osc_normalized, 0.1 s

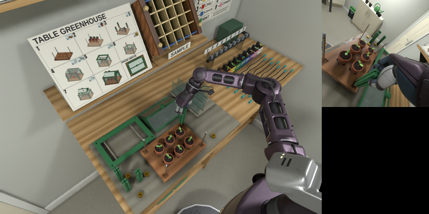R 519 -195 165, -1 0 -100, -1 100 0, 17, tips 13 24 104, 20 53 105, 5 53 105, -9 36 47, -18 35 43. Base. Camera 173 251 926, 46 -40 -80, -64 -77 2

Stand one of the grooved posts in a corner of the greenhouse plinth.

[0.001, -0.005, -0.039, 0.000, 0.000, 0.000, 0.95, 0.000, 0.000, 0.000, 0.000, 0.000, 0.000, 0.000, 0.000, 0.000, 0.000, 0.000, 0.000, 0.000, 0.000, 0.000, 0.000, 0.000, 0.000]
